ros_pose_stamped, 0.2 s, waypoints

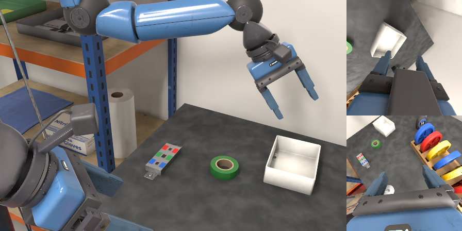R 460 -71 989, 40 59 -70, 84 -54 3, 94. L 573 383 953, 57 10 -81, 69 48 54, 70. Camera 674 -323 1330, -42 74 -52, 87 49 0
right_pose: {position: {x: 0.4600, y: -0.0706, z: 0.9890}, orientation: {x: -0.806, y: -0.446, z: -0.347, w: 0.174}}
right_gripper: {position: 0.0940}
left_pose: {position: {x: 0.5734, y: 0.3831, z: 0.9533}, orientation: {x: 0.473, y: 0.827, z: 0.194, w: 0.235}}
left_gripper: {position: 0.0700}

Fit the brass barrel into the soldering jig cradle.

right_pose: {position: {x: 0.4596, y: -0.0705, z: 0.9894}, orientation: {x: -0.806, y: -0.446, z: -0.347, w: 0.175}}
left_pose: {position: {x: 0.5799, y: 0.3777, z: 0.9508}, orientation: {x: 0.479, y: 0.819, z: 0.201, w: 0.243}}
